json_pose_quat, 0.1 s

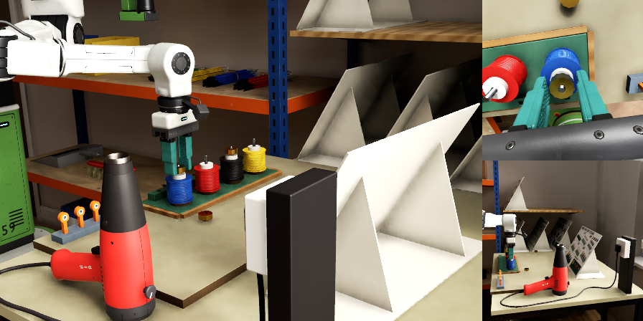R 720 -9 110, 0 0 -100, 3 -100 0, 36. Base. Camera 1597 -908 484, -59 76 -28, 79 61 -3
{"arm": {"position": [0.720, -0.009, 0.110], "rotation": [0.001, -1.000, -0.015, 0.001], "gripper": 0.036}, "base": [0.000, 0.000, 0.000]}

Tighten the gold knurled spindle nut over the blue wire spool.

{"arm": {"position": [0.720, -0.009, 0.111], "rotation": [0.001, -0.998, -0.071, 0.000]}}
